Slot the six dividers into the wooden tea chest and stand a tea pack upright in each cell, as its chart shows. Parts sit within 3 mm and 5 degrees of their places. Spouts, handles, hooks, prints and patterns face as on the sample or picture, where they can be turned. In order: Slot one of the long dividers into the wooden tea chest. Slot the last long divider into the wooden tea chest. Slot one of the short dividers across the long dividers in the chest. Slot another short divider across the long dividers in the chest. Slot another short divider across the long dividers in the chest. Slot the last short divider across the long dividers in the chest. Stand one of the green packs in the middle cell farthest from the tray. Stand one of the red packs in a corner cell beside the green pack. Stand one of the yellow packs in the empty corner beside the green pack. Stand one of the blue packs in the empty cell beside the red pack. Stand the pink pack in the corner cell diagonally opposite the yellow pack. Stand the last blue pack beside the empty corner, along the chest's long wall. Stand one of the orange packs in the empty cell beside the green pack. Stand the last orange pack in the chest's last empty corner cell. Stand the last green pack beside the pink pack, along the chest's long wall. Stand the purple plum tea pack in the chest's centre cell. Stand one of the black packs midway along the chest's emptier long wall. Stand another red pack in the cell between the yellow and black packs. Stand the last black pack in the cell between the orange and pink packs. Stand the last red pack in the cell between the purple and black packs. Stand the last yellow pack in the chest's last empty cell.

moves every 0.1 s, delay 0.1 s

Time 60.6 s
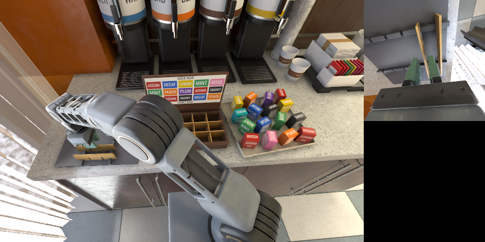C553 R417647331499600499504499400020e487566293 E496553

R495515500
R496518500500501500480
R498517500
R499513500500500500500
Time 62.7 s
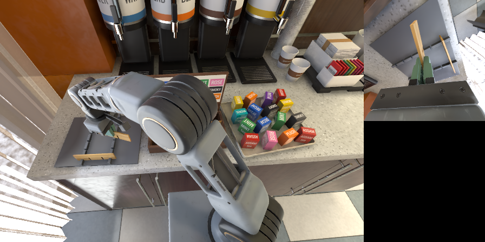C553 R442636338499600498459498409003e504551291 E496553

R566501516499541498500
R567501517499541498500
R566500517498541498500
R566500517498541498500
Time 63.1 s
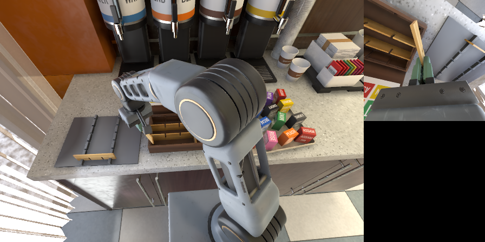C553 R473636346499600496411497454003e518544290 E496553

R565501517499539498500
R560504516499531498500
R552508514499521498500
R536511510500511498500
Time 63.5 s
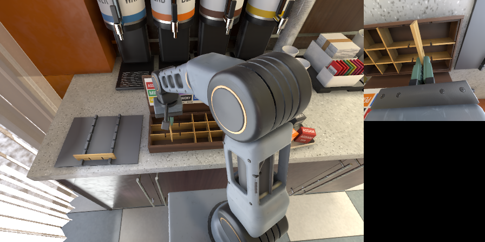C553 R494638351499600494401499489003e527542290 E496553

R520512506500505499500
R507508502
hold
hold
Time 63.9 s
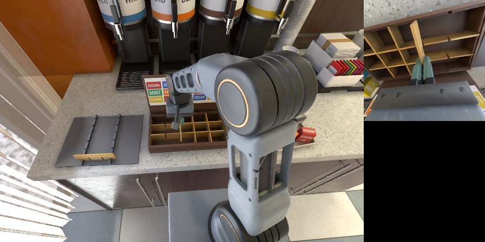C553 R499641352500600494400499494003e528542292 E496553

hold
R499503500500500499500
R499506499501500499500
R500506499
R500505500
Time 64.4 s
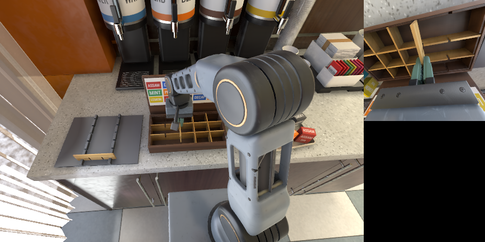C553 R499643352501600495400501494003e527543292 E496553

R500504501
R500504501
R500503501
R500502501
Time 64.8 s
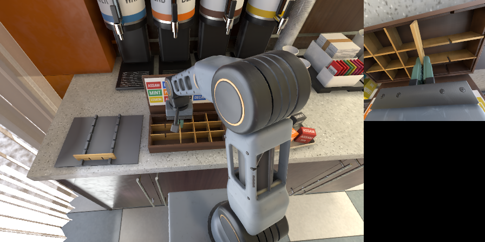C553 R499644352501600495400500494003e527543293 E496553

R500502501
R500504500501500500500
R500506500502500500500
R500506500
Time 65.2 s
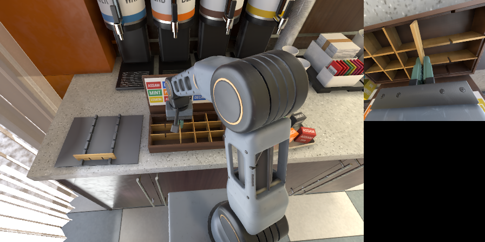C553 R499645352501600496400500494003e527543294 E496553

R500506500502500500500
hold
hold
R501502500500500499500
R501499501499499500500
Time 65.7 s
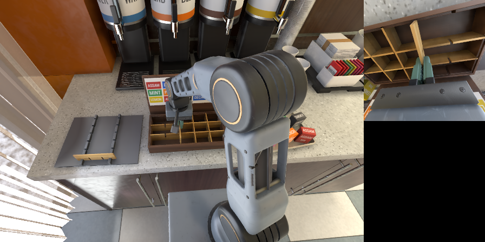C553 R499646352501600495400501493003e526544294 E496553

hold
R500499501501500500500
R500501500
R500503500502500500500
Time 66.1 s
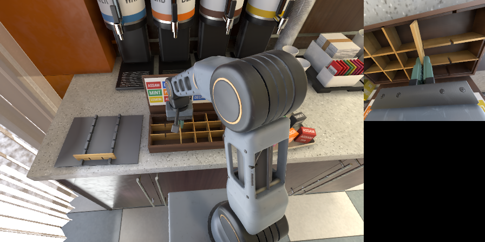C553 R499646352501600496400501493003e527543294 E496553

R500504500
R500504500501500500500
hold
hold
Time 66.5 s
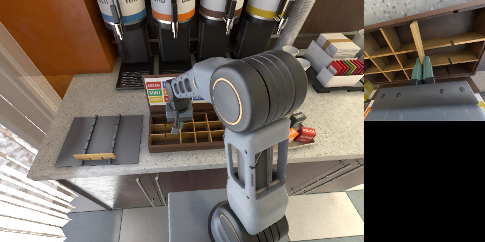C553 R499647352501600498400501493003e527543294 E496553

hold
R499503501502500500500
R499506501503501500500
R499508501503501500500
R499509501
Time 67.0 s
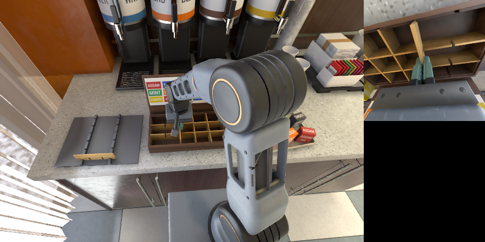C553 R499648352501600501400501494003e526543294 E496553

R499510501
R499509501
hold
hold
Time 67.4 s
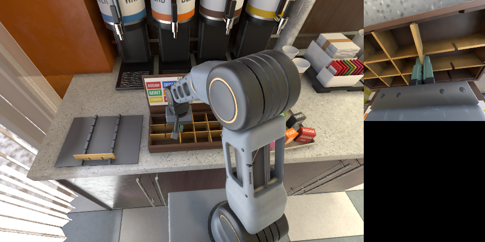C553 R499651352501600501400501493003e525544295 E496553

hold
R499506501
R499510500
R500512501
R500511501
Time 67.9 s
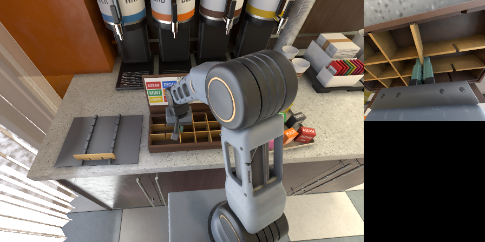C553 R499654352501600501400501493003e525545297 E496553

R499508500
R500505500
hold
hold
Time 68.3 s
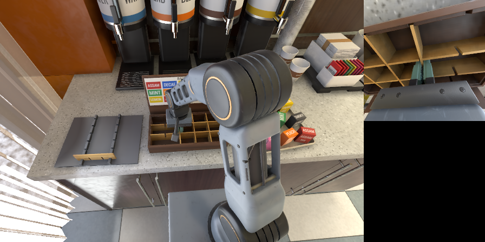C553 R499655352501600501400501493003e524546297 E496553

R500505500500500500511
hold
hold
hold
hold
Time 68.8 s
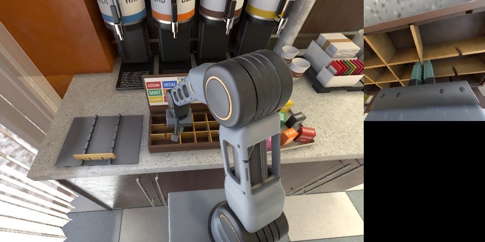C553 R499656352501600500400501493014e524546298 E496553

hold
R500496501
R500490501
R499481500501500500506
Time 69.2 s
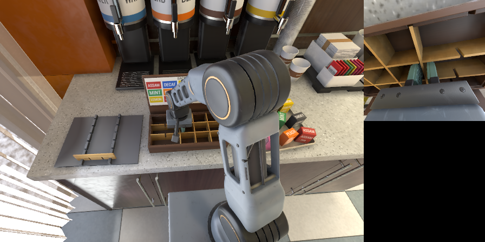C553 R499655352501600500400501493014e525545297 E496553

R497472499
R488470495500497500500
R474475490499492500500
R459483485499483500500
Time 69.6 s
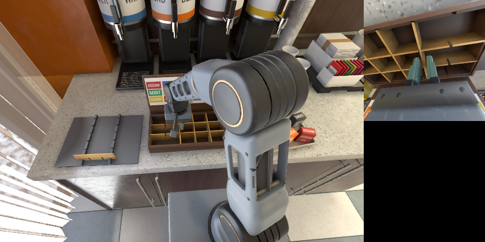C553 R495645351501600501400501490020e526542290 E496553

R448491481500473500500
R442496478500465500500
R441499477499463500500
R441500477499462500500
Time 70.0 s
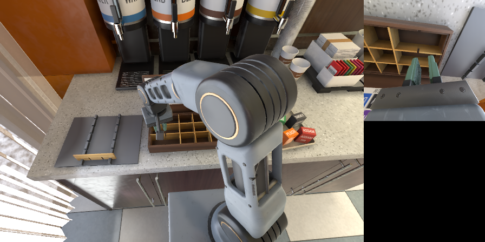C553 R474641343501600501412501452020e518544288 E496553

R441501478499462501500
R441501478499462501500
R441501478499462501500
R441501477500462501500
